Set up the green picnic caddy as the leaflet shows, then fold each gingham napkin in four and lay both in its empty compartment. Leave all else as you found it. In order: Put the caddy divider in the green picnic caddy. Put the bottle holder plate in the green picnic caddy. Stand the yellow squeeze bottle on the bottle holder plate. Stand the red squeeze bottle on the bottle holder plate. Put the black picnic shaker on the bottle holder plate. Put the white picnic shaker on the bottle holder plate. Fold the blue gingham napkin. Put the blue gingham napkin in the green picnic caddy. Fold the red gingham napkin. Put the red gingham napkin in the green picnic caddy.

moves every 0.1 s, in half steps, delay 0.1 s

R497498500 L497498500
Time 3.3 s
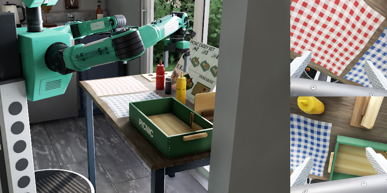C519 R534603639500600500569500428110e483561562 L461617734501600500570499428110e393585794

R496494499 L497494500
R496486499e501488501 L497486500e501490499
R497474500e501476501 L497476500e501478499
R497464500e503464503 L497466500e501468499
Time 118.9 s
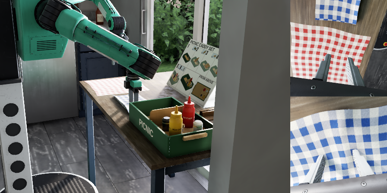C519 R486657669501600499538499408057e498583579 L462617716500600500407500463032e419526790

hold
R499504499500500500496
hold
R497504500501500501496
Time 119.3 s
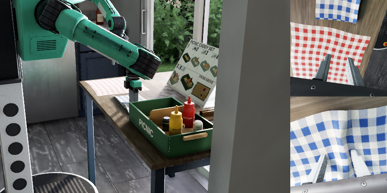C519 R486657669500600499539499408050e498583579 L462617716500600500407500463032e419526790

hold
R497504497500500500496
hold
R497504500501500501496
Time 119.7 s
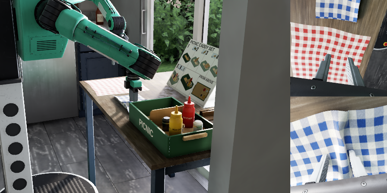C519 R486657669501600499539499408042e498583579 L462617716500600500407500463032e419526790

hold
R496504499500502500496
hold
R497504500501500501496
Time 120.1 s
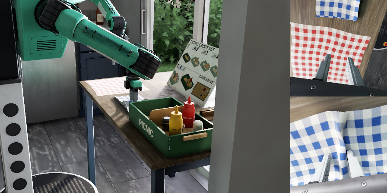C519 R486657669501600500538499407034e498583579 L462617716500600500407500463032e419526790

hold
R496504499500500500496
hold
R497504500500500500496
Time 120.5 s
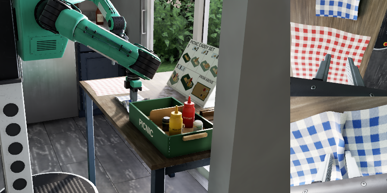C519 R486657669501600500538499408027e498583579 L462617716500600500407500463032e419526790

hold
R496504499501500501496
hold
R499504499499500501496
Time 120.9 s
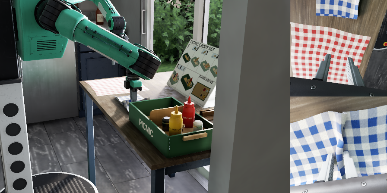C519 R486657669500600500538500408020e498583578 L462617716500600500407500463032e419526790

hold
R497504500500500500496
hold
R496504499501500501497
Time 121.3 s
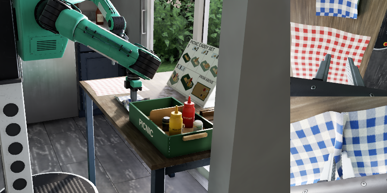C519 R486657669500600500538499408013e498583579 L462617716500600500407500463032e419526790

Re503496503
R497504500500500500497
hold
R497504500500500500497
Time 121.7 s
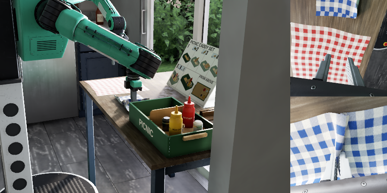C519 R486657668500600500538500408006e499582579 L462617716500600500407500463032e419526790

hold
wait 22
R497500500
R497492500
R497480500
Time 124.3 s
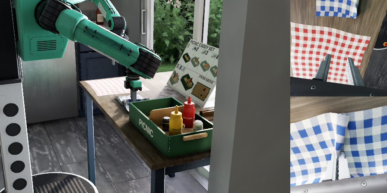C519 R486657668500600500538500408002e499582579 L462617716500600500407500463032e419526790

R497464500
R497450500
R497444500
R497450500
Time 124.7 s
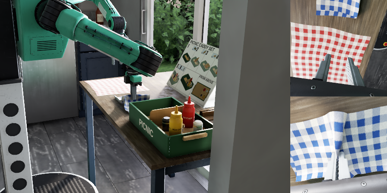C519 R486647669500600500538500408002e500578578 L462617716500600500407500463032e419526790

R500460500
R500478500
hold
hold
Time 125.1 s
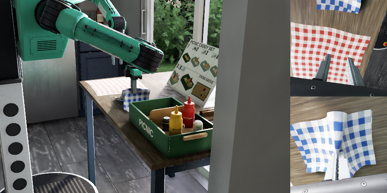C519 R486642669500600500538500408002e501576578 L462617716500600500407500463032e419526790

R497498500
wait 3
R500470497
R501442493
R503422491e511460488
R504416487e511454488
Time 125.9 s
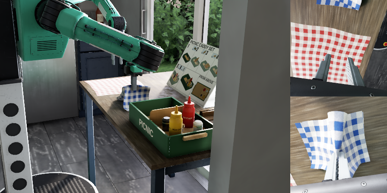C519 R486632667500600500538500408002e502572576 L462617716500600500407500463032e419526790

R511414477
R516418463
R524422445
R529424434
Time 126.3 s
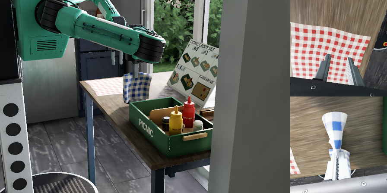C519 R489617662500600500538500408002e501562567 L462617716500600500407500463032e419525790

R533428427
R534436425
R538446421
R542454414
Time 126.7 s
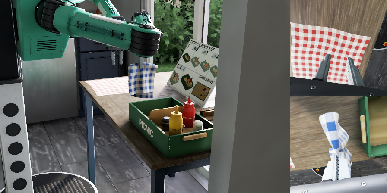C519 R497602646500600500538500408002e494553551 L462617716500600500407500463032e419526790

R542470408
R543482404
R542492405
R541496409
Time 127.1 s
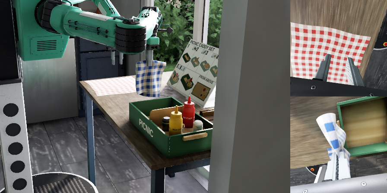C519 R506597625500600501538501408002e481548534 L462617716500600500407500463032e419526790

R538498421499500499500
R532498431
R528498438499498499500
R526498442
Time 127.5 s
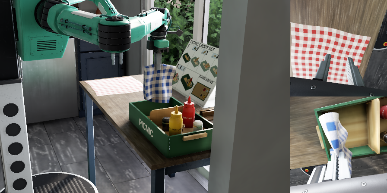C519 R514597609500600500539500408002e471545525 L462617716500600500407500463032e419526790

R522496453
R514496464
R506498481
hold
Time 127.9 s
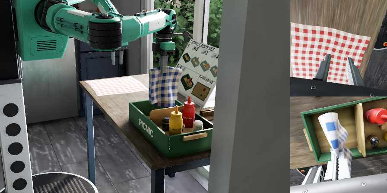C519 R518597599500600500539500408002e466544522 L462617716500600500407500463032e419526790

R497498500499498499500
hold
R496498502500500500500
hold
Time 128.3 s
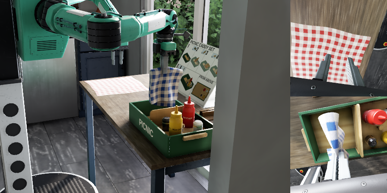C519 R518597599500600500540500408002e466544522 L462617716500600500407500463032e419526790

hold
R499496501
hold
hold
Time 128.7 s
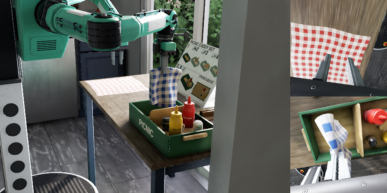C519 R519597599500600500540500408002e466544522 L462617716500600500407500463032e419526790

hold
hold
hold
hold
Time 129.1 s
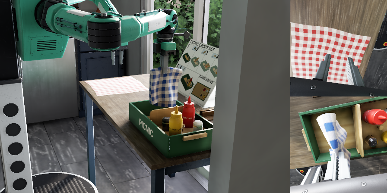C519 R519597599500600500540500408002e467544522 L462617716500600500407500463032e419526790

hold
hold
hold
hold
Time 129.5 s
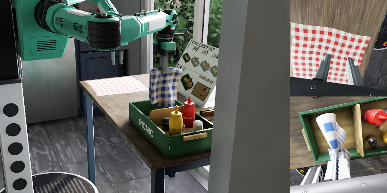C519 R519597599500600500540500408002e467544522 L462617716500600500407500463032e419526790

hold
hold
hold
hold
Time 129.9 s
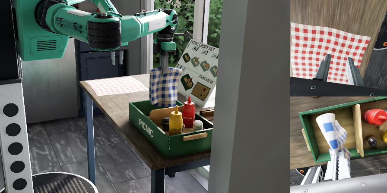C519 R519597599500600500540500408002e467544522 L462617716500600500407500463032e419526790

hold
hold
R500524489
R502550477
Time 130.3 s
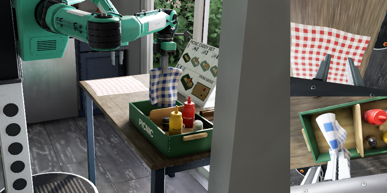C519 R519600598500600500540500408002e466544521 L462617716500600500407500463032e419526790

R505566472
R505568474
R506568479
R504566484
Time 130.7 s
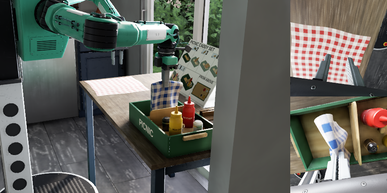C519 R521615592500600500540500408002e464544520 L462617716500600500407500463032e419526790

R501564490
R497564497
R491560516
R483552533
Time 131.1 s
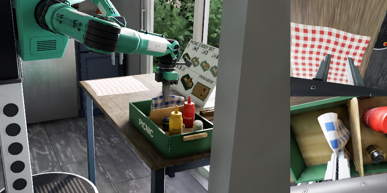C519 R521628592500600500540500408002e466547522 L462617716500600500407500463032e419526790

R479546543e533520526
R479544543e532516524
R480542542
R479540540
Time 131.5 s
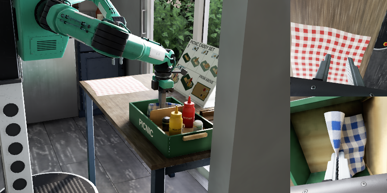C519 R516639602500600500540500408002e472551526 L462617716500600500407500463032e419526790

R480536539
R480534539
R481534537
R481534535500502500500
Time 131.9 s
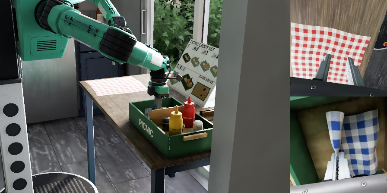C519 R513646610500600500540500408002e477556531 L462617716500600500407500463032e419526790

R481530532
R485522527
R491512516
hold
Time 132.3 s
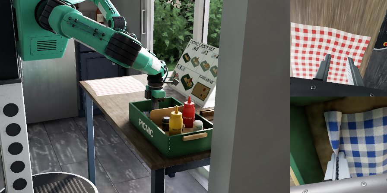C519 R511652615500600500539500408002e480560535 L462617716500600500407500463032e419526790

hold
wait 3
R499498501500500500540 L499498501500500500513
R499498501500500500540
R497498500500500500540
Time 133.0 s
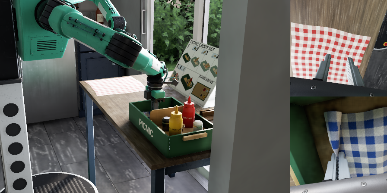C519 R511652615500600500539500408002e480560535 L462617716500600500407500463032e419526790

R497496500500500500540
R497498500500500500540
R499498501500500500532
hold
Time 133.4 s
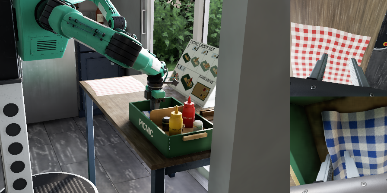C519 R511652615500600500539500408042e480560535 L462617716500600500407500463045e419526790

hold
R497482500 L493500513
R497456500 L489500539
R497430506501496499500 L480500566
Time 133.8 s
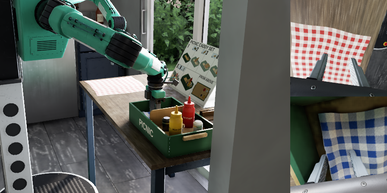C519 R511649615499600500539500408044e480559534 L462617718500600500407500463045e416526792

R495412514500492500500 L475498586e434496548
R490412531499484499500 L471498596e424496549
R482430554500474500500 L472500600e420500548
R476450576500466500500 L472502600e418504544
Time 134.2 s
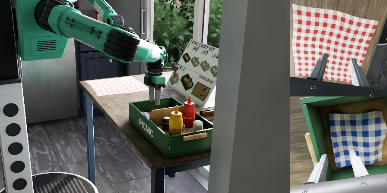C519 R509631622500600500550500413044e481555535 L456617739500600500407500463045e400525803

R470462587500464500500 L472502597e416504540
R465468590500464500500 L471502599500500500500e416506534
R463474589500464500500e554514575 L471504599e419508531
R461480589500464500500e552512582 L472506592e429510524
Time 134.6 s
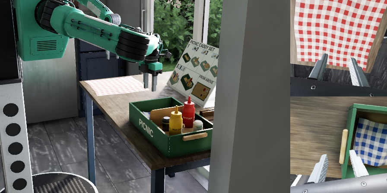C519 R503624640500600500571500429044e492559548 L451618760500600500407500463045e381527811

R461484589500464500500e548514586 L472510583e440512518
R459488591500464500500e544516590 L478510567e454510512
R461488589500464500500 L486508547
R461490589501464501500 L491506527
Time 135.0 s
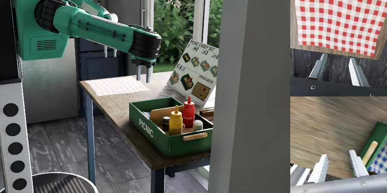C519 R496621657500600500585499448044e501561567 L447620774500600500407500463045e370529814

R461492589501464501500 L495502512
R459492588500464500500
R458494589501464499500
R458496589503464500500e515504601
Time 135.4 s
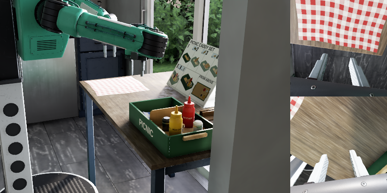C519 R487620679500600499597500476044e507564589 L446621777500600500407500463045e369529814

R459496588501464501500e509500604
R459496588500462500500e504502605
R459498588501464499500e498504599
R458500589503464500500e492502599
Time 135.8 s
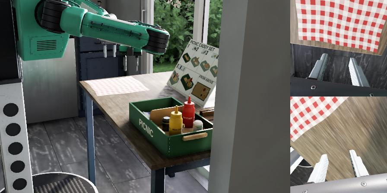C519 R479620696500600499600500500044e508565611 L446621777500600500407500463045e369529814

R458500586501464501500
R460502581500466500500
R463502575501468499500
R470502562503474500500
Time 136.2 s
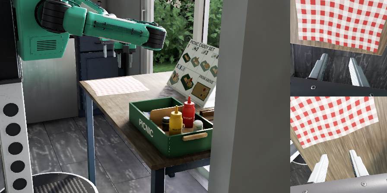C519 R471620715500600499597500525044e504565631 L446621777500600500407500463045e369529814

R477502545503482500500
R485500525503490500500
hold
R499498499500498500500
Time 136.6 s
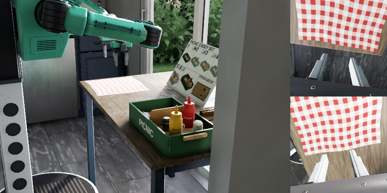C519 R467621724500600500593500537044e502565638 L446621777500600500407500463045e369529814

hold
hold
hold
hold
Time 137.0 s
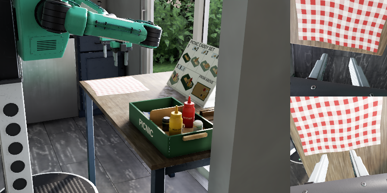C519 R467621724500600500593500537044e502565638 L446621777500600500407500463045e369529814

R500498494 L500498494
hold
R501498496
hold
hold
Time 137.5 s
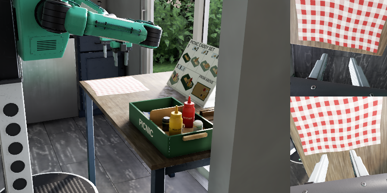C519 R467621723500600500593500537044e502565637 L447621777500600500407500463045e369529814

R501522493 L501520493
R504550487 L504546487
R507572484 L507570484e532550497
R508582483e494536483 L508582483
